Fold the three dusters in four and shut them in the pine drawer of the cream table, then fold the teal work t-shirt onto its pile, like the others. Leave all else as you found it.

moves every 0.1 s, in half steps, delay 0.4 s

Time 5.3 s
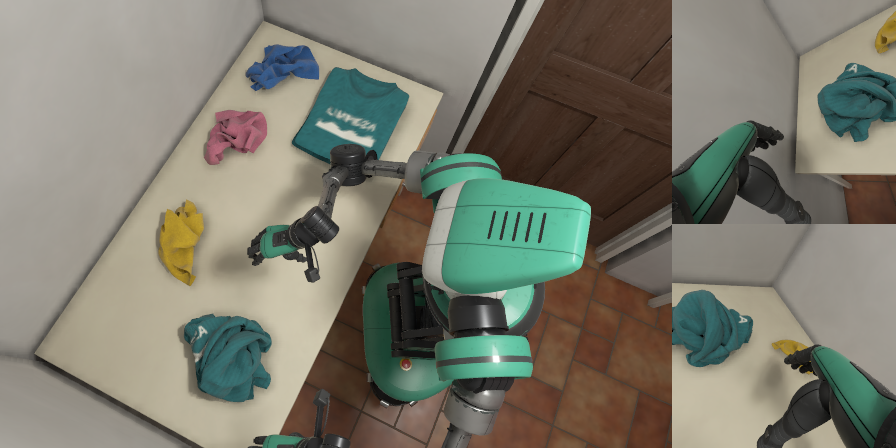C569 R468787334500600501400500497096t515488623i521606624m504606625r487607622l472604602e511791400 L475790231500600501600500503096t515512623i521394624m504394625r487393622l472396602e557798206

hold
B501501496
B505504484
B511507469
L496502499 B516510455
B520513443
B522515433
B524515428
B525515427
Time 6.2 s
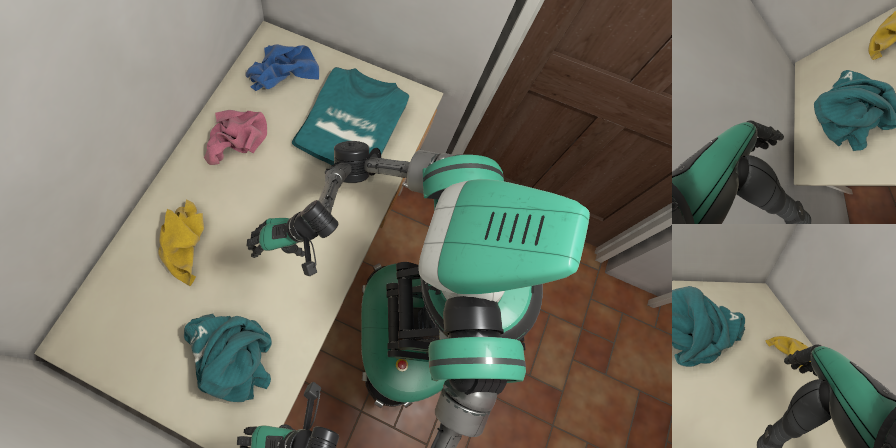C569 R467787340499600501400499503096t515488623i521606624m504606625r487607622l472604602e513791402 L467789236499600501600501497096t515512623i521394624m504394625r487393622l472396602e549798206

B524515430
B522514436
B519512446
B514509459
B508506474
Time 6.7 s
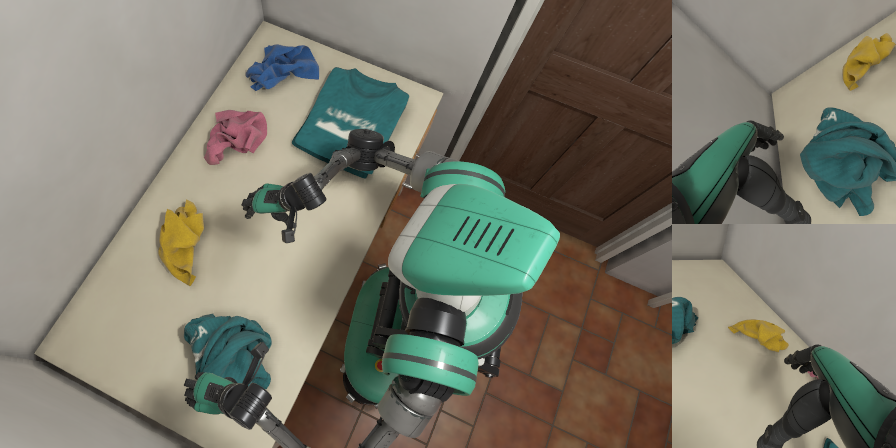C569 R462787363500600501404500528096t515488623i521606624m504606625r487607622l472604602e522791412 L436790263500600501596500472096t515512623i521394624m504394625r487393622l472396602e510798213

hold
hold
hold
hold
hold
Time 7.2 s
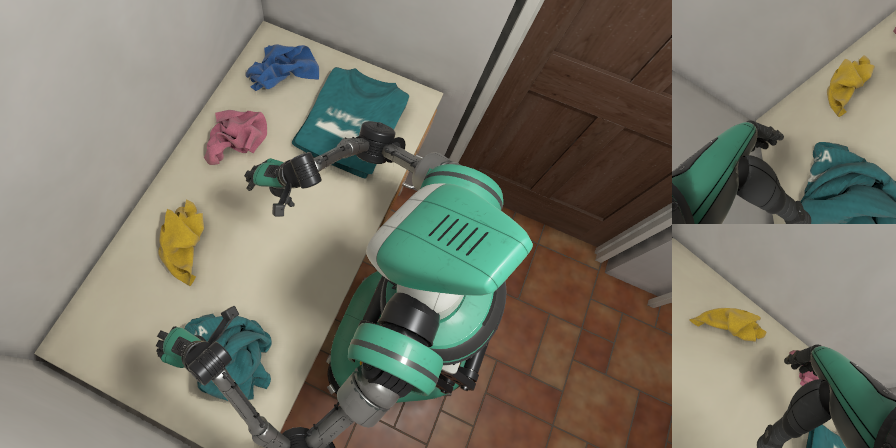C569 R461788378500600501410500543096t515488623i521606624m504606625r487607622l472604602e530791417 L420790283500600501590500457096t515512623i521394624m504394625r487393622l472396602e483798223

L493504520t500497501i500503501m500503500r500503500l500502501
L486508542t500492501i500508501m500509500r500509500l500506503
L479514564t500488501i500511501m500512500r500512500l500508504
L471524578t500488500i500512500m500512500r500512500
L469530584t500489500i500511500m500512500r500512500l501505502
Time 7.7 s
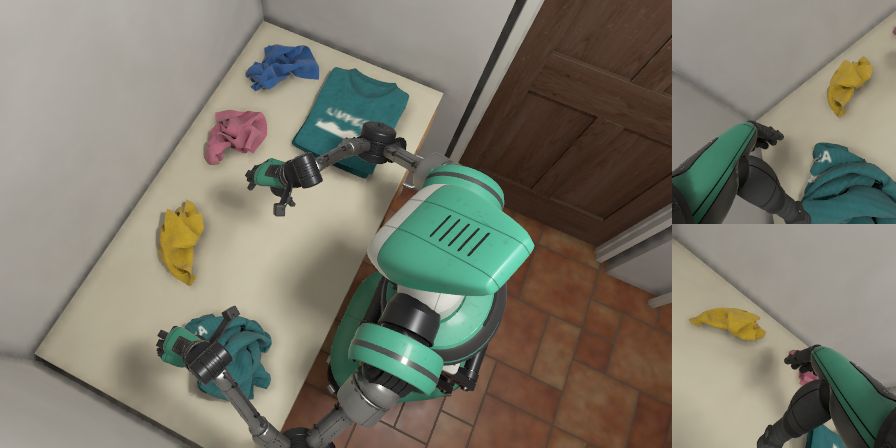C569 R462788378500600501410500543096t515488623i521606624m504606625r487607622l472604602e530791417 L421790283500600501591500458096t515512623i521394624m504394625r487393622l472396602e483798224

L469534582500502500500t500488500i500511500m500512500r500512500l501508503
L470538577t500488500i500511500m500511500r500511500l500512502
L472544574t500490500i500504500m500501500r500504500
L473546570500500503500t500501500i500501500m500501500r500501500l500502500
L472548564t500500499i500502500m500501500r500502500l500503500
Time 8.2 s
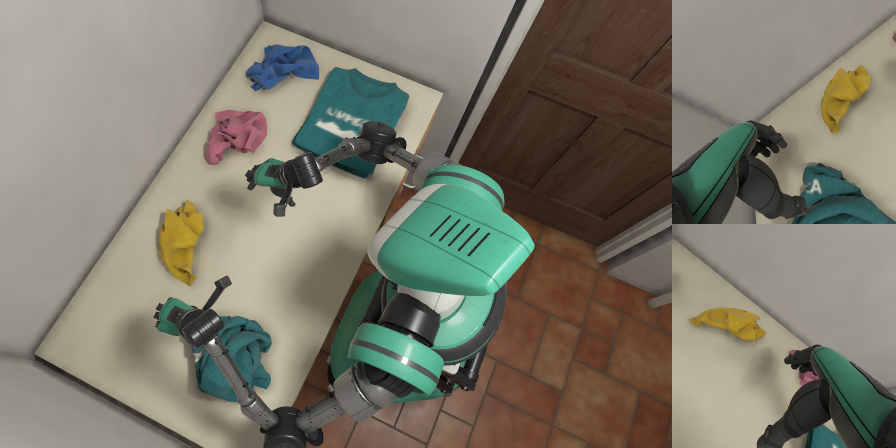C569 R462788378500600501410500543096t515488623i521606624m504606625r487607622l472604602e530791417 L415795300501600500591499458071t515496624i521411626m504410625r488410622l472405607e475798234

L473552560t501486498i500510499m500506499
L473554557t500499500i500502500m500502500l500503500
L473556552502502501500t500502501m500501500
L474560548
L475570544
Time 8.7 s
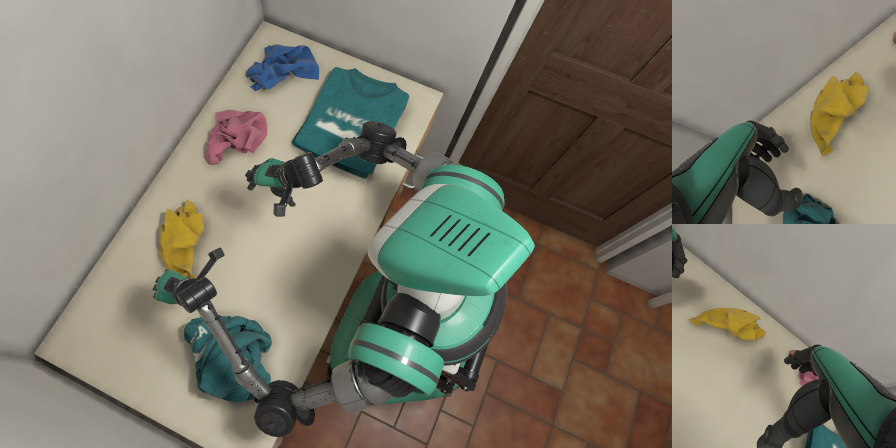C569 R462788378500600501410500543096t515488623i521606624m504606625r487607622l472604602e530791417 L406808320501600500590499457051t515486624i521421626m504419625r488420622l472417609e471802249

L476574539
L483564530
L488548519
L494526508
hold
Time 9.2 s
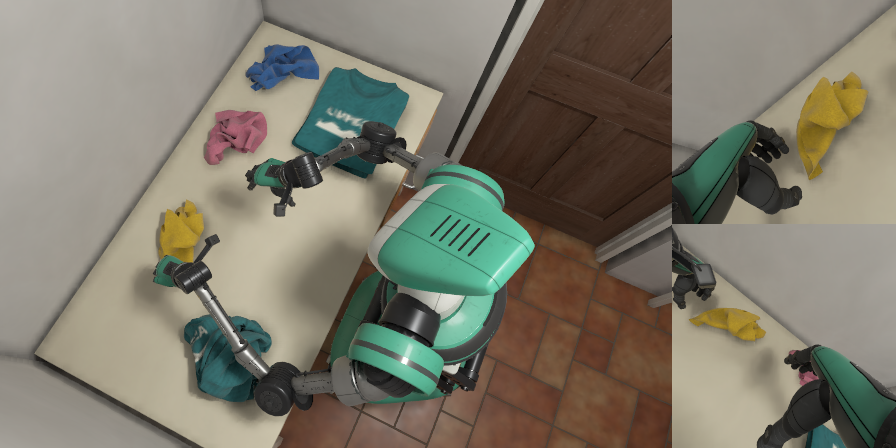C569 R462788378500600501410500543096t515488623i521606624m504606625r487607622l472604602e530791417 L399824334501600500590499456048t515484625i521422626m504421625r488421622l472419609e470805260

L500500500
hold
L500502500
L500510500
L503518500
L504532501
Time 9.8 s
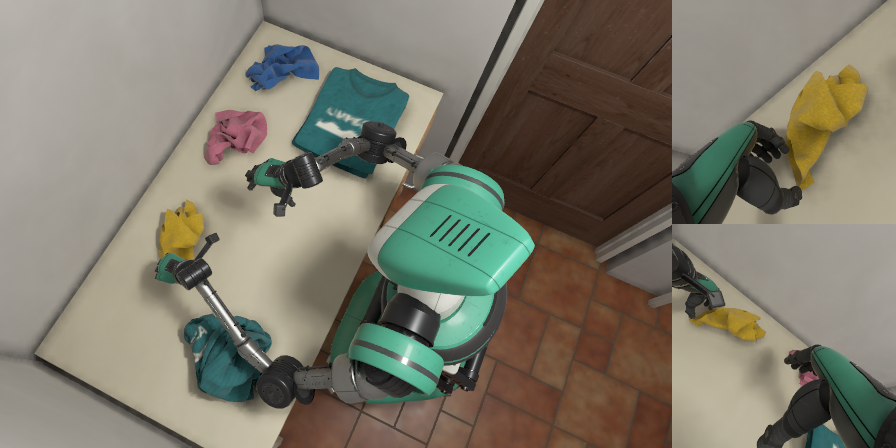C569 R462788378500600501410500543096t515488623i521606624m504606625r487607622l472604602e530791417 L397833337500600500590500456048t515484625i521422626m504421625r488421622l472419609e471807264

L504540501
L504536501499500502500
L503524500
L503514500
hold
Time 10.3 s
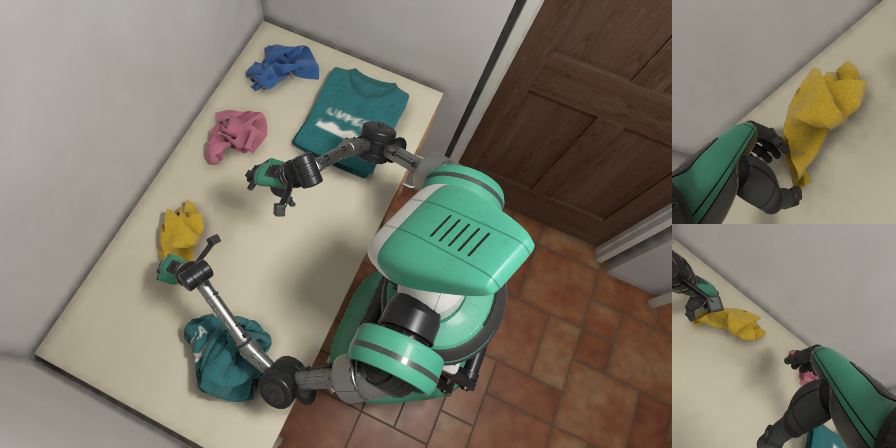C569 R462788378500600501410500543096t515488623i521606624m504606625r487607622l472604602e530791417 L397837337500600500590500456048t515484625i521422626m504421625r488421622l472419609e472809263

hold
hold
hold
hold
L502498501
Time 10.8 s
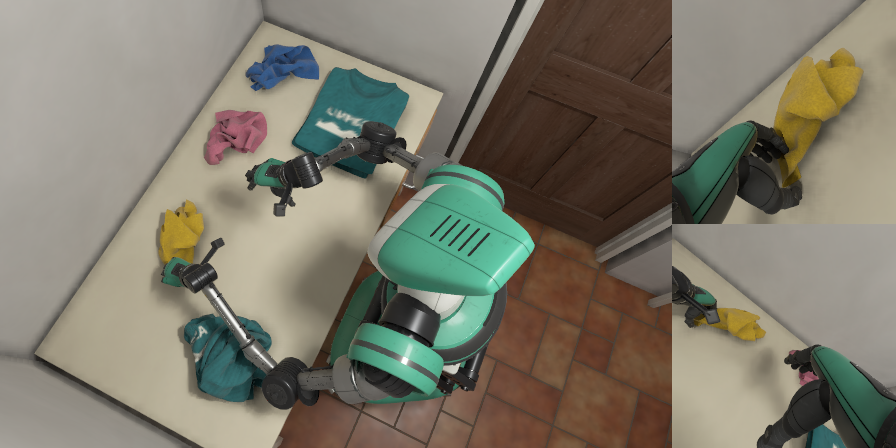C569 R462788378500600501410500543096t515488623i521606624m504606625r487607622l472604602e530791417 L398843337500600500590500456048t515484625i521422626m504421625r488421622l472419609e474811263

hold
hold
L500498500
hold
hold
L500502500
L500504500
L500506500
L500504500
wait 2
Lt500497500i500503500m500503500r500503500l500504500
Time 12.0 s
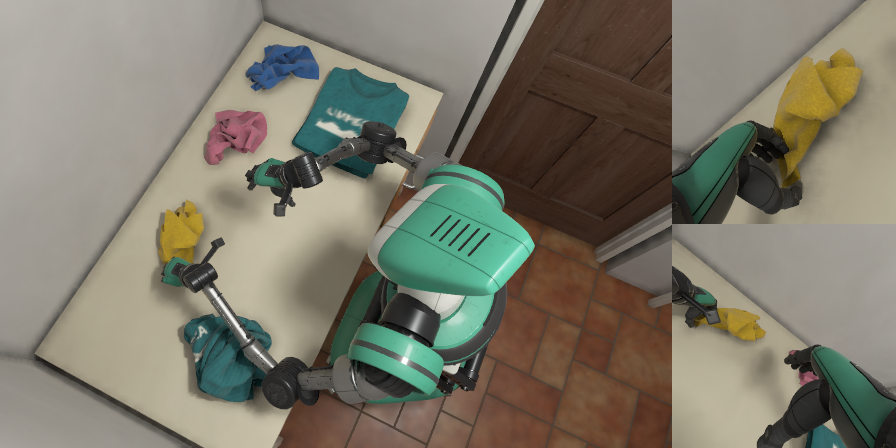C569 R462788378500600501410500543096t515488623i521606624m504606625r487607622l472604602e530791417 L398843338500600500590500456048t515484625i521422626m504421625r488421622l472419609e474811263

Lt500495500i500506500m500505500r500505500l500506500
L500500500t500495500m500505500r500505500l500506500
Lt500495500i500506500m500505500r500505500l500506500
Lt500495500i500506500m500505500r500505500l500506500
Lt500495500i500506500m500505500r500505500l500506500
Lt500495500i500506500m500505500r500505500l500505500
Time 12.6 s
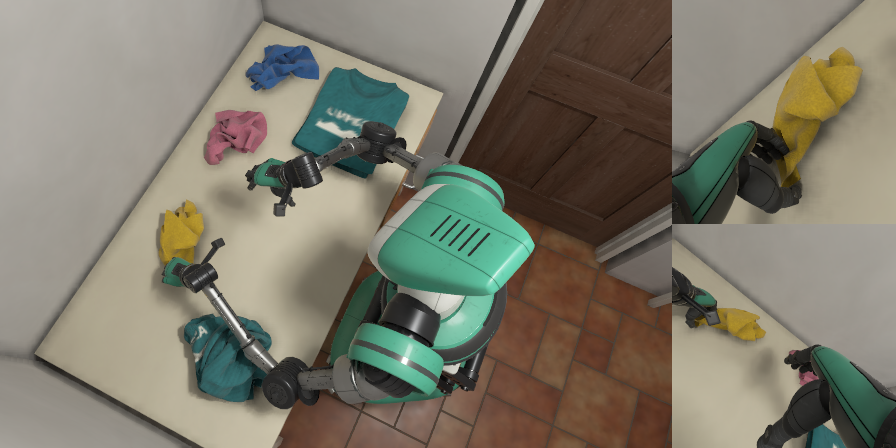C569 R462788378500600501410500543096t515488623i521606624m504606625r487607622l472604602e530791417 L398844338500600500590500456043t515482625i521425626m504424625r488424622l472423609e474811263

Lt500495500i500506500m500505500r500505500l500505500
L501502498t500494500i500506500m500505500r500505500l500505500
L501504498t499494500i500506500m500505500r500505500l501505500
L500504500t499494500i500506500m500505500r500505500l501505500
L500506500t500494500i500507500m500505500r500505500l500505500
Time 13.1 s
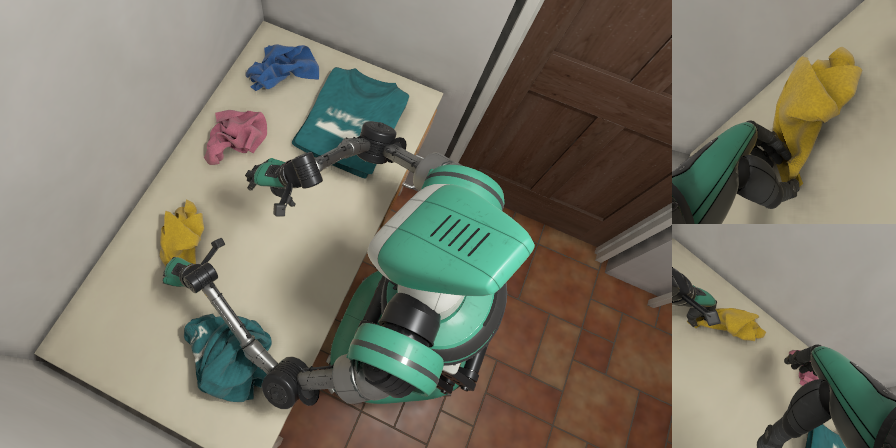C569 R462788378500600501410500543096t515488623i521606624m504606625r487607622l472604602e530791417 L398844338500600500590500456027t515475625i521434626m504432625r488432622l472432609e474811263

L500506500t500493499i500507499m500505500r500505500l500505500
L501508498t500492499i500508499m500505500r500505500l500505500
Lt500492499m500506500r500505500l500505500
Lt501497499i500502499m500506499r500505500l500505500
L501506498m500506499r500506500l500505500
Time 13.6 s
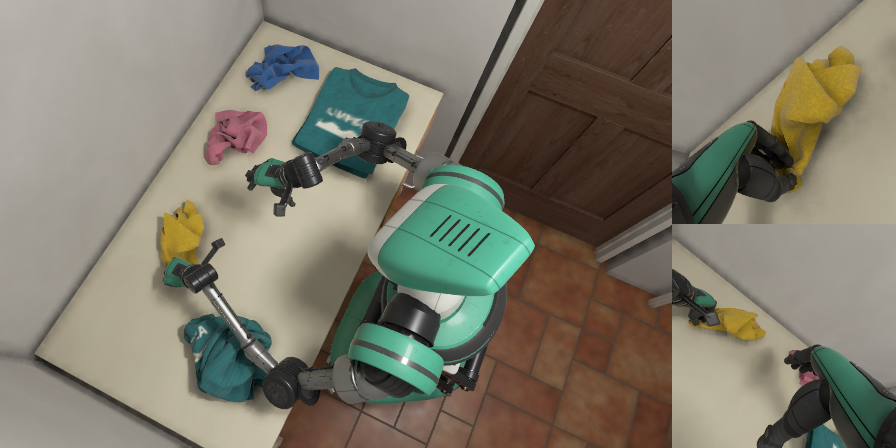C569 R462788378500600501410500543096t515488623i521606624m504606625r487607622l472604602e530791417 L398845338499600500590500456012t515467625i521442626m504439625r488439622l473439609e474811263

Li500500499m500506499r500506500l500505500
Lm500505500r500505500
L501506498m500505500
Lt502488497i499507498m500502499
L501508498t504474490i498514494m500505496
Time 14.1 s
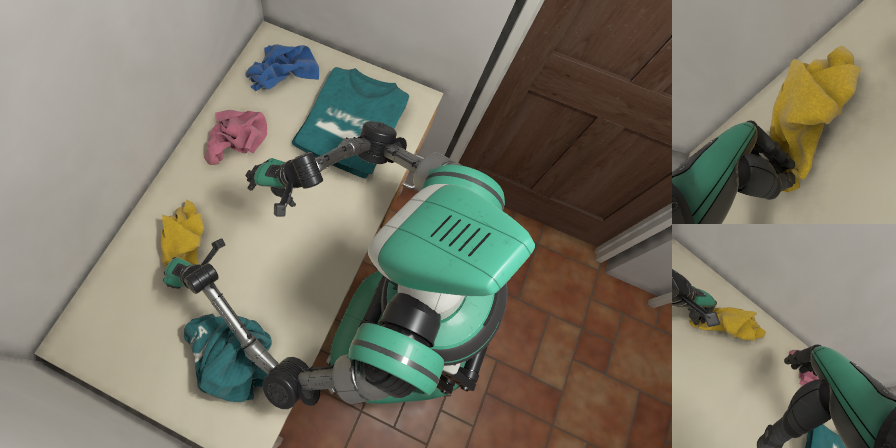C569 R462788378500600501410500543096t515488623i521606624m504606625r487607622l472604602e530791417 L398845338499600500590501456003t514466625i521449626m504447625r488448622l472448609e474811263

Lt506462482i498521490m501508495
Lt507460480i499523489m501509495
hold
hold
Lm501510495
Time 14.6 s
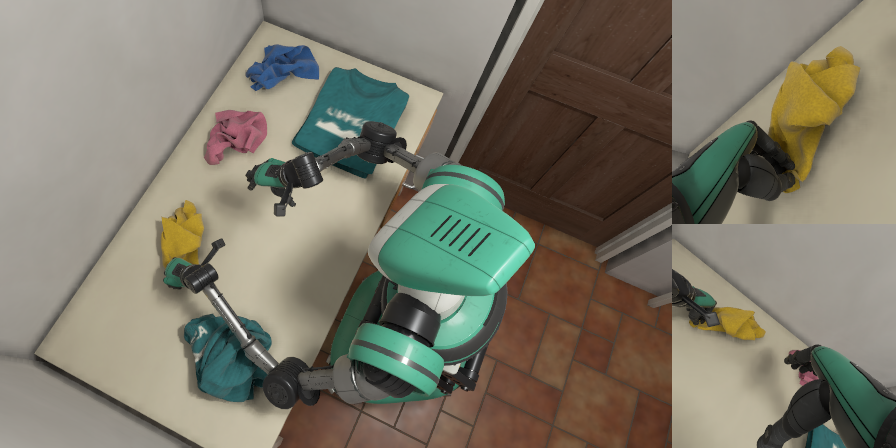C569 R462788378500600501410500543096t515488623i521606624m504606625r487607622l472604602e530791417 L398845338499600500590501456000t513465625i519450625m504451625r488453622l472452609e475811263

hold
hold
hold
L501508498
hold
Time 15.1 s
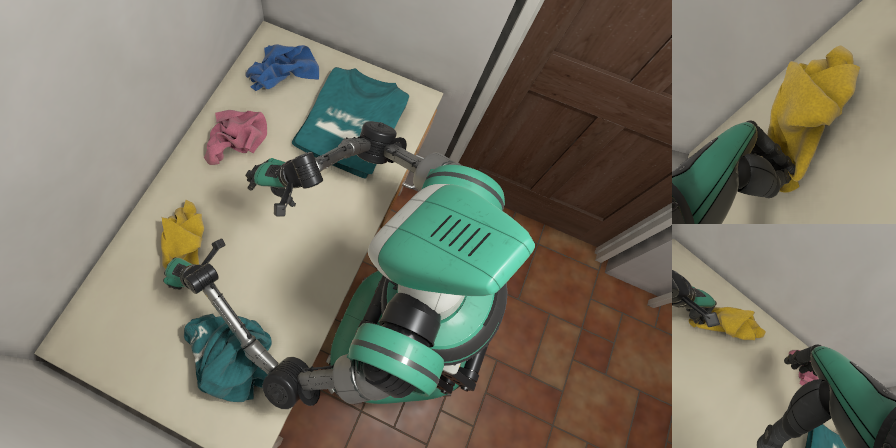C569 R462788378500600501410500543096t515488623i521606624m504606625r487607622l472604602e530791417 L398845338499600500590501456000t510459623i521456624m503450625r488453622l472452609e475811263

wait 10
L501490498
L503476500
L506456499
L508440499
L511432498
L516434499
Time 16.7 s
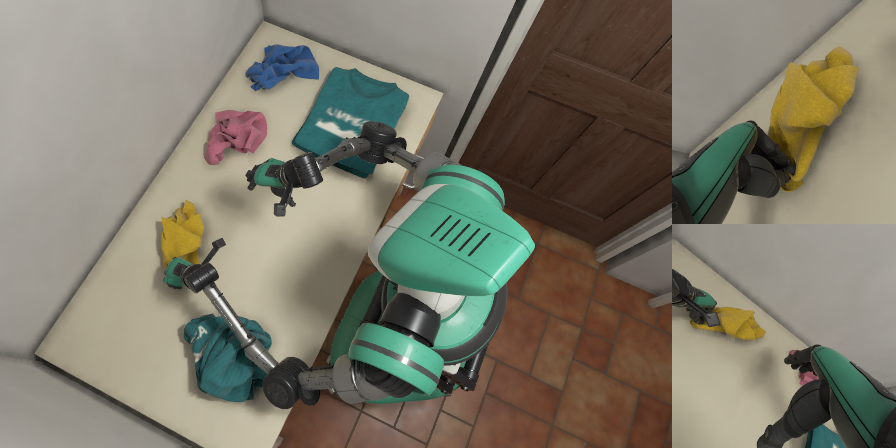C569 R462788378500600501410500543096t515488623i521606624m504606625r487607622l472604602e530791417 L398844338500600500590500456000t510458623i521456623m502450625r488453622l472452609e474811263

L517434500
L519436502
L523436502
L526440502
L523450502
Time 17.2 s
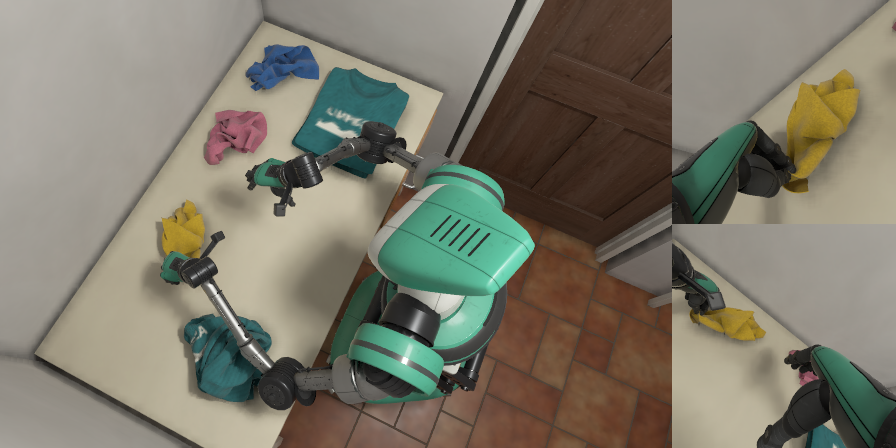C569 R462787378500600501410500543096t515488623i521606624m504606625r487607622l472604602e530791417 L401828337499600500590501456000t510458623i521456623m502450625r488453622l472452609e472808263

L516464502
L509482502
L504494501
hold
hold
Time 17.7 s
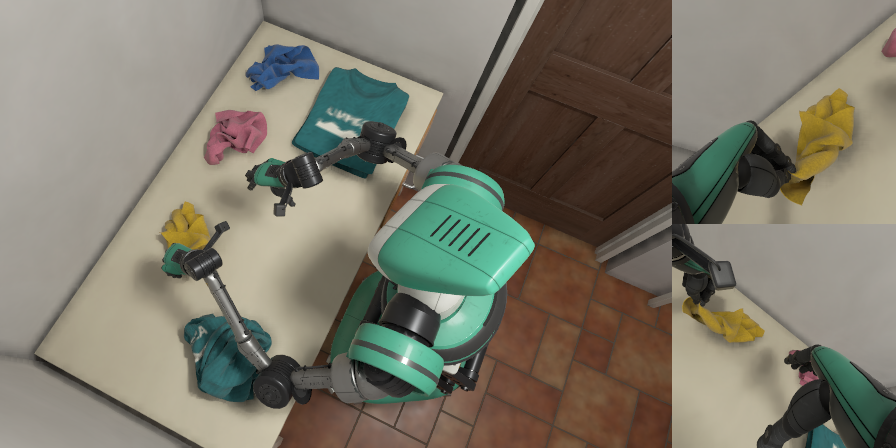C569 R462788378500600501410500543096t515488623i521606624m504606625r487607622l472604602e530791417 L407813338499600500590501456000t510458623i521456623m502450625r488453622l472452609e470805264

hold
R505500506495502504500t500502501i500498501m500497500r500497500l500498501 L502488501502500504500
R512500514490506507500t500508501i500492501m500492500r500492500l500494503e526504522 L505474504506502509500
R520500523482508511500t500511501i500489501m500488500r500488500l500492504e545504536 L510456507509506514500
R526500529476510515500t500512500i500488500m500488500r500488500e561506545 L514446508510508517500
R527502530472512517500t500512500i500489500m500488500r500488500l501495502e569510544 L516442509511508518500t510466481
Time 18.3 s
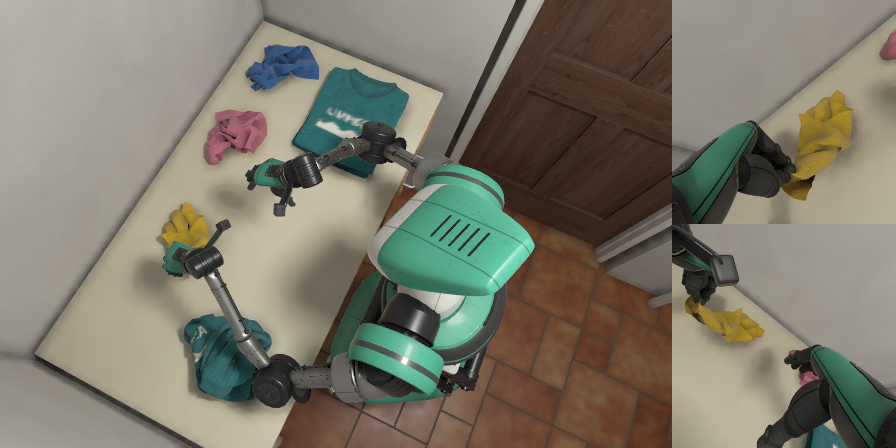C569 R462788378500600501410500543096t515488623i521606624m504606625r487607622l472604602e530791417 L408812338500600500590500456000t510458623i521456623m502450625r488453622l472452609e469804264

R526504529472512517500t500504500i500498500m500499500r500494500l501494503e569518534 L514442511513506520500
R521504528472512517500t501518500i500491500m500494500r500495500l500492502 L513442512513506520500
R520506527474512515500t500504500i500496500r500497500 L515442514513508520500
R521506526474512515500t500512500i500494500m500496500 L515442514513508520500e496492492
R520508523474512515500t499495500i500501500m500498500 L515442514511508518500
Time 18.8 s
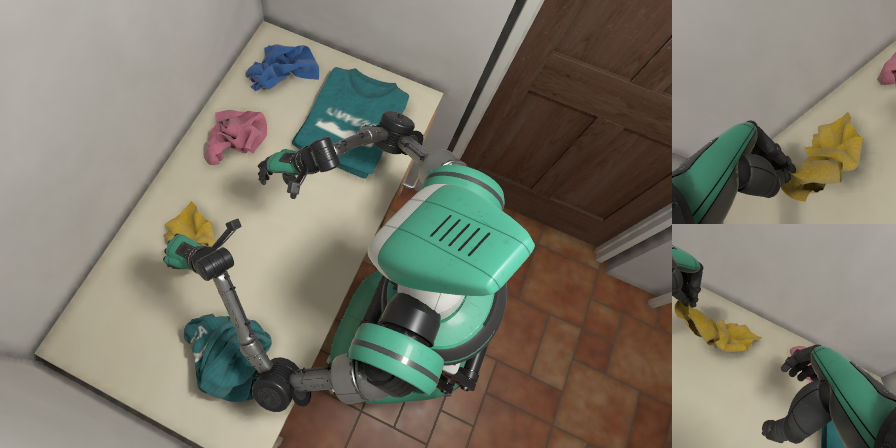C569 R467788384486597482414497551069t515505624i521588626m504589625r488589622l472594607e543793426 L410799341485598509586517452000t510458623i521456623m501450625r488453622l472452609e469804262

R518508523474512518500m500499500 L516442515511508518500
R516508522474512518500 L517442518513508520500
R514510521474510518500 L517442518513508520500
R511512518474510518500 L517442518514508518500
R511512516476510519500 L515442516514510515500
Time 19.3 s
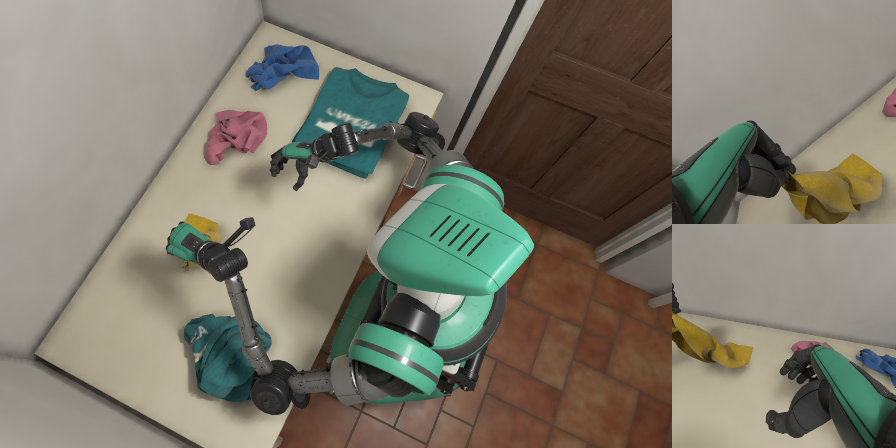C569 R471789389471589464420498559054t515515625i521583626m504585625r488585622l472587609e561800431 L413785344471593520579535450000t510458623i521456623m501450625r488453622l472452609e468802260

R511514516476508522500 L517442518514512515500
R509516514478508523500 L517442520514512515500
R509518514478508523500 L519442522514512515500
R510520513478508523500 L518442523515512514500
R509522514478508523500 L518442523516512515500
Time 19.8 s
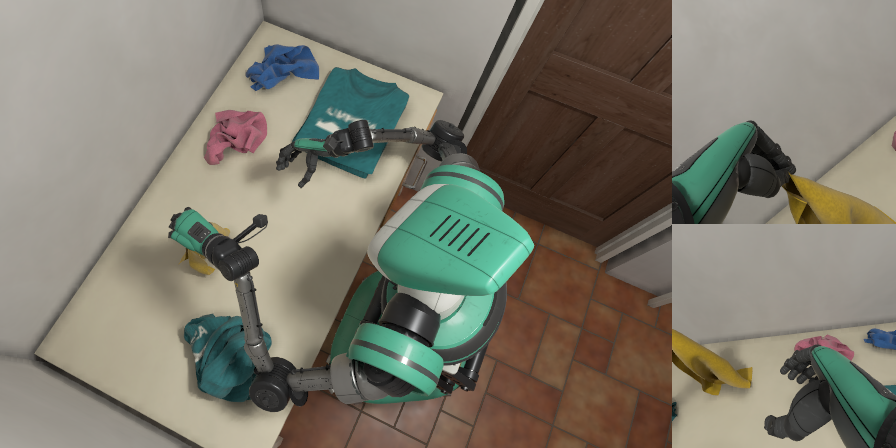C569 R474792394451569447426499568060t515509625i521584626m504584625r488585622l472587609e580807429 L417768350457583535566555449000t510458623i521456623m501450625r488453622l472452609e467801262

R508524513478508523500 L519442524515512516500
R507526510478508523500 L520442527514512515500
R507526508478510523500 L520442527514512515500
R505526506478510523500 L520444527515512514500
R504522505481506518500 L516454522512510511500
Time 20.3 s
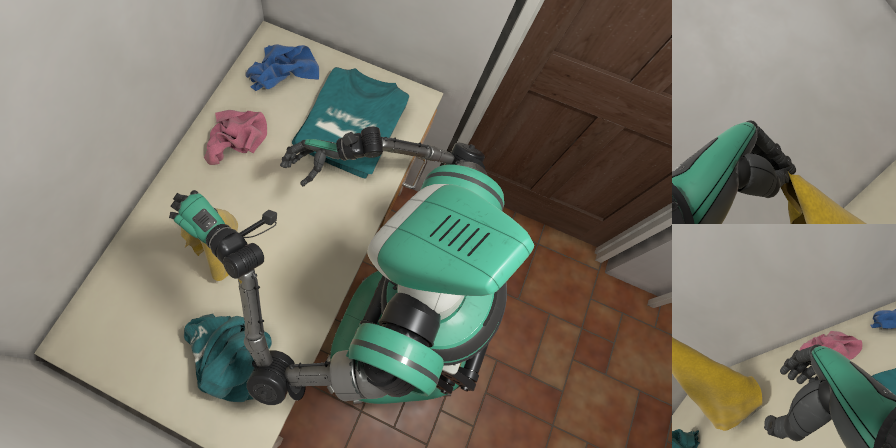C569 R476796398435545439431498573060t515509625i521584626m504584625r488585622l472587609e597818417 L421752357451571550552570451000t510458623i521456623m501450625r488453622l472452609e466799265

R502516504486504512500 L512466517508508509500
R502510501492502507500 L507484510
hold
L500498500502500501500
R500498500
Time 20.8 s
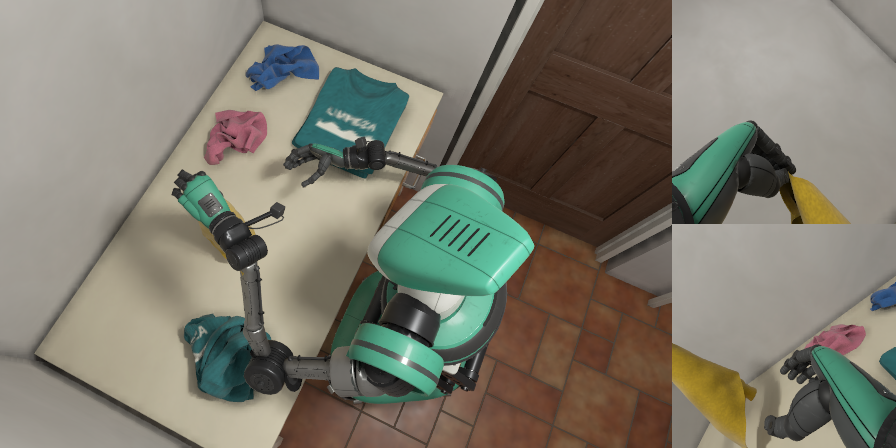C569 R477802400424520438436499577060t515509625i521584626m504584625r488585622l472587609e607825401 L426737364449559562538581455000t510458623i521456623m501450625r488453622l472452609e465796271

hold
hold
hold
hold
hold
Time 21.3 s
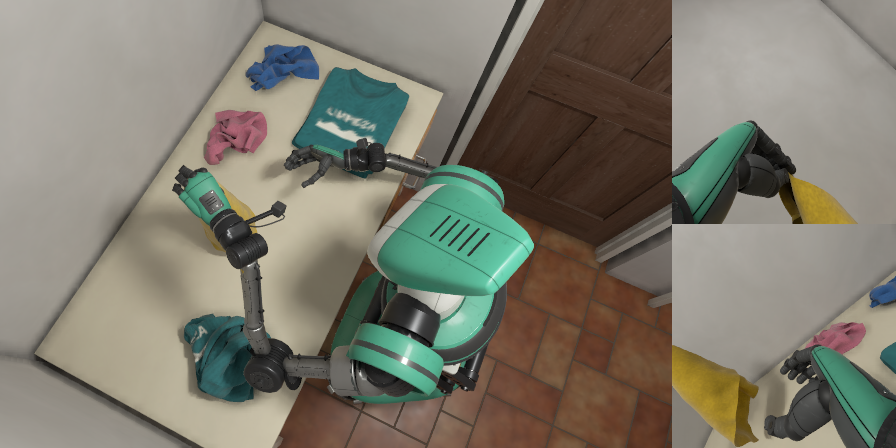C569 R477802400424517438437500578060t515509625i521584626m504584625r488585622l472587609e608825399 L427736365448557564536582456000t510458623i521456623m501450625r488453622l472452609e465796272

L500500497
hold
hold
hold
hold
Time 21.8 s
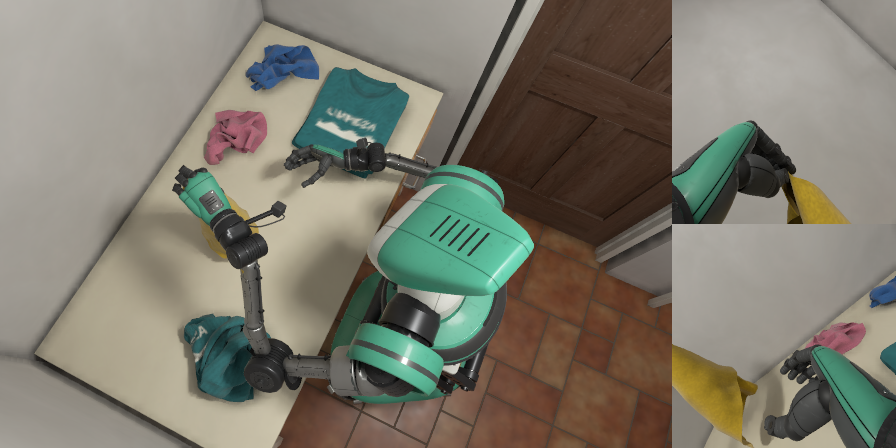C569 R477802400424517438437500577060t515509625i521584626m504584625r488585622l472587609e608825399 L427736365448557564536582456000t510458623i521456623m501450625r488453622l472452609e465796272

hold
hold
hold
hold
hold
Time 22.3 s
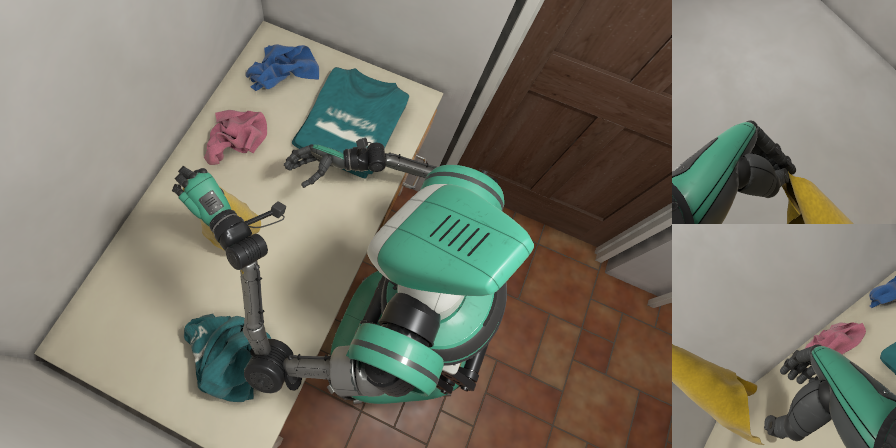C569 R477802400424517438437500577060t515509625i521584626m504584625r488585622l472587609e608825399 L426736365448557564536582456000t510458623i521456623m501450625r488453622l472452609e465796272

hold
hold
hold
hold
hold
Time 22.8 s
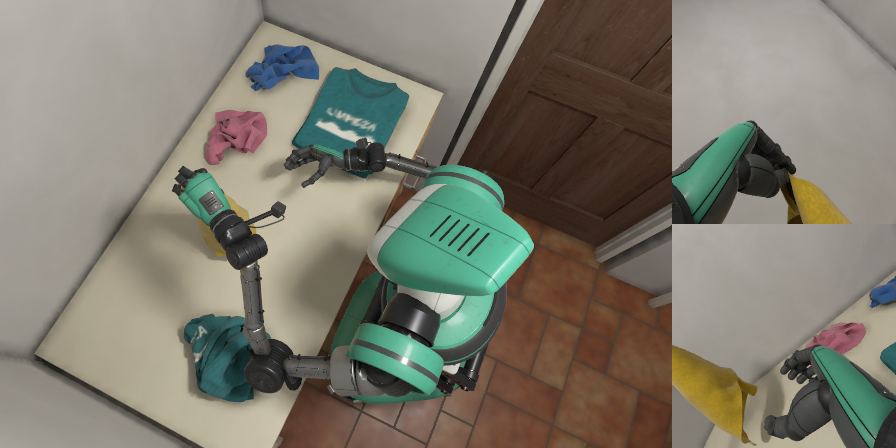C569 R477802400424517438437500577060t515509625i521584626m504584625r488585622l472587609e608825399 L426736365448557564536582456000t510458623i521456623m501450625r488453622l472452609e465796272

hold
hold
hold
hold
hold
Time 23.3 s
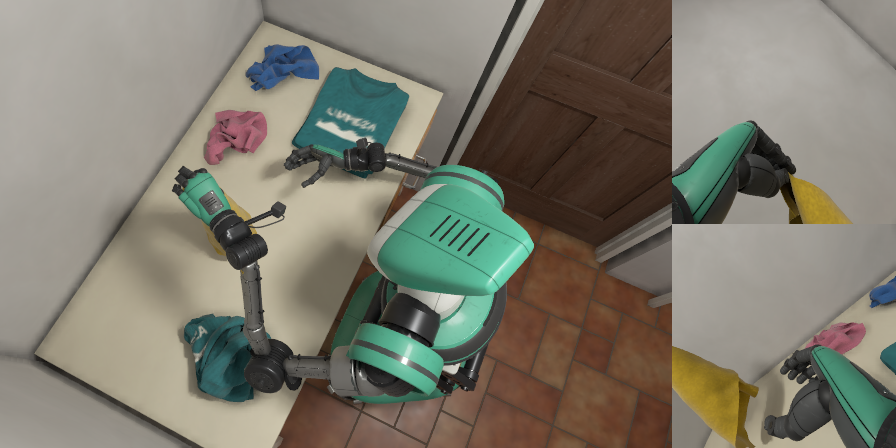C569 R477802400424517438437500577060t515509625i521584626m504584625r488585622l472587609e608825399 L426736365448557564536582456000t510458623i521456623m501450625r488453622l472452609e465796272

hold
hold
hold
hold
hold
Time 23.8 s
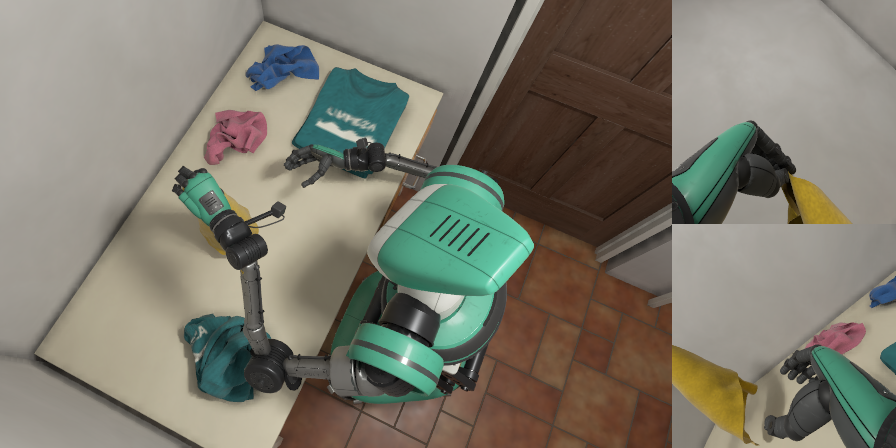C569 R477802400424517438437500577060t515509625i521584626m504584625r488585622l472587609e608825399 L426736365448557564536582456000t510458623i521456623m501450625r488453622l472452609e465796272

hold
hold
hold
hold
hold
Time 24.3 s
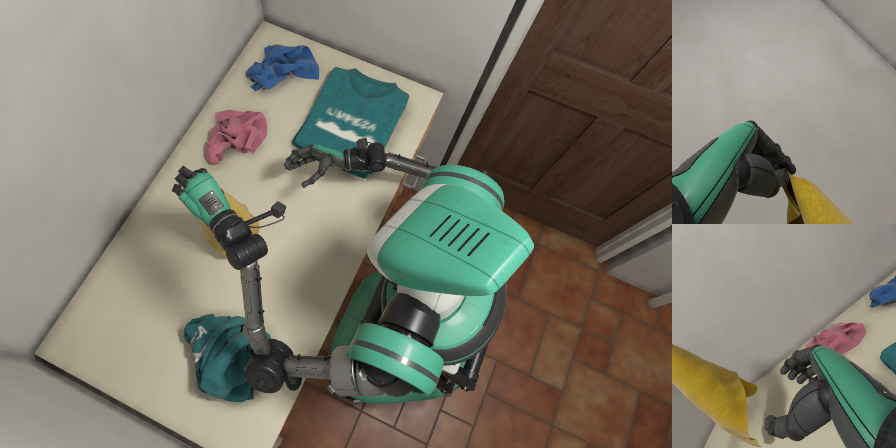C569 R477802400424517438437500577060t515509625i521584626m504584625r488585622l472587609e608825399 L426736365448557564536582456000t510458623i521456623m501450625r488453622l472452609e465796272

hold
hold
hold
hold
hold
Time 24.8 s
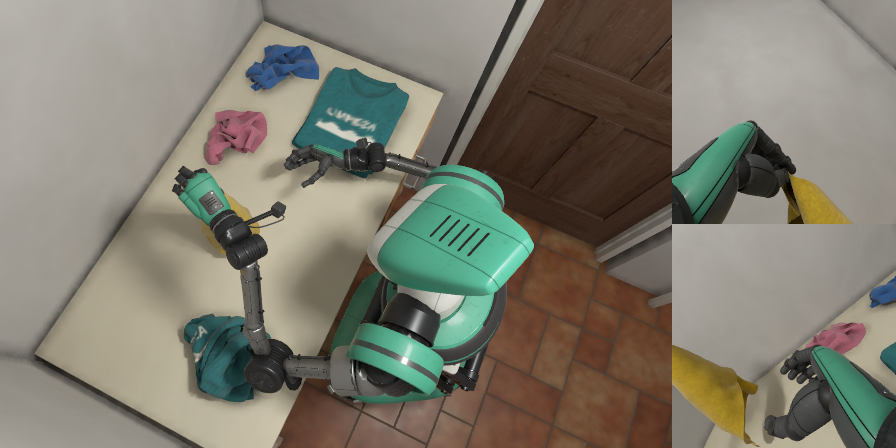C569 R477802400424517438437500577060t515509625i521584626m504584625r488585622l472587609e608825399 L426736365448557564536582456000t510458623i521456623m501450625r488453622l472452609e465796272

hold
hold
hold
hold
hold
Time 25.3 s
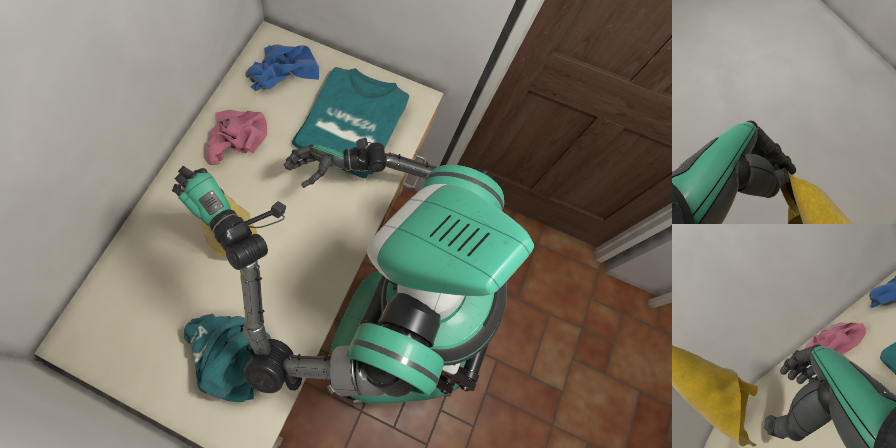C569 R477802400424517438437500577060t515509625i521584626m504584625r488585622l472587609e608825399 L426736365448557564536582456000t510458623i521456623m501450625r488453622l472452609e465796272

hold
hold
hold
hold
hold
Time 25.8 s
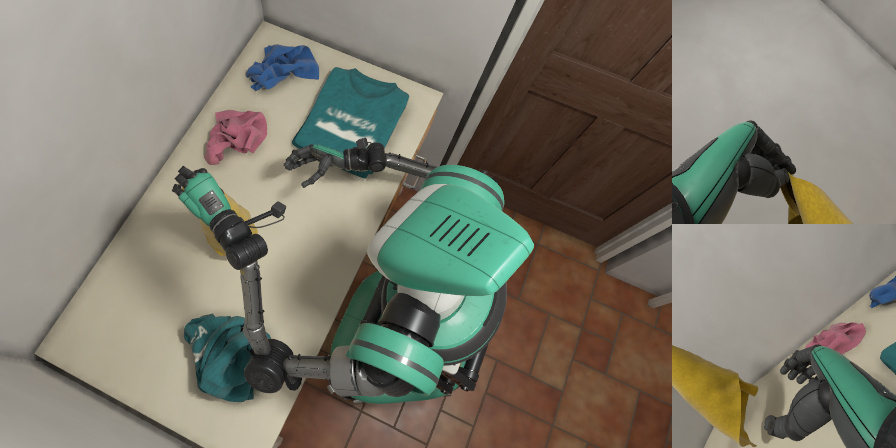C569 R477802400424517438437500577060t515509625i521584626m504584625r488585622l472587609e608825399 L426736365448557564536582456000t510458623i521456623m501450625r488453622l472452609e465796272

hold
hold
hold
hold
hold
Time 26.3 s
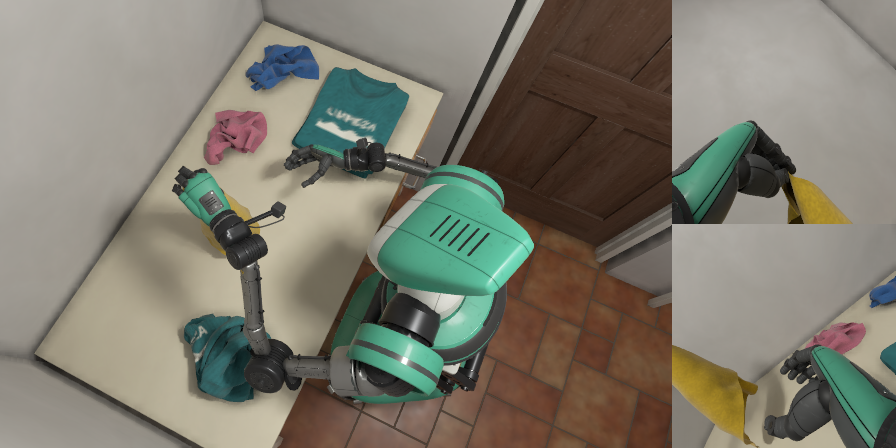C569 R477802400424517438437500577060t515509625i521584626m504584625r488585622l472587609e608825399 L426736365448557564536582456000t510458623i521456623m501450625r488453622l472452609e465796272

hold
R498502499499502502500 L504492505
R496504495 L508484513
R495506494498504503500 L512474521
R492506491496504505500 L514468525
R492508491496504505500 L514464528
R490506490496504505500 L516464529
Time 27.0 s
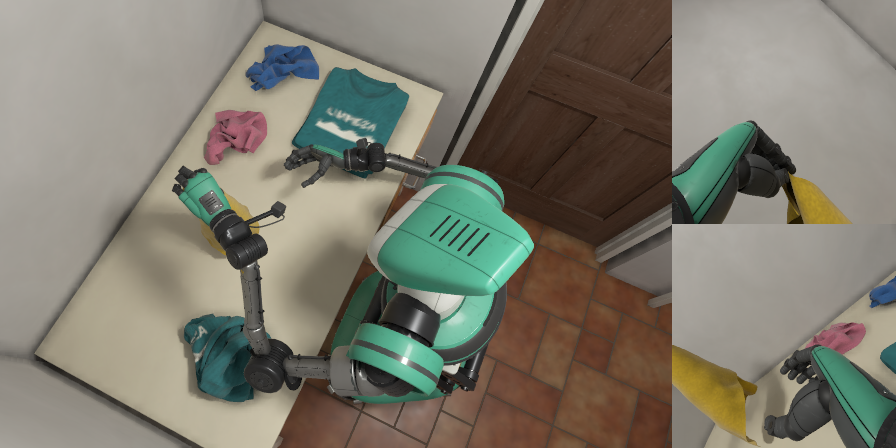C569 R477802400424517438437500578060t515509625i521584626m504584625r488585622l472587609e608826399 L426736365448557564536582456000t510458623i521456623m501450625r488453622l472452609e465796272

R490508490496504505500 L516464529
R490506490496504505500 L516464529
R493506490496504505500 L516464529
R493506490496504505500 L514464528e498462526
R490508490498504503500 L514464528e495454514
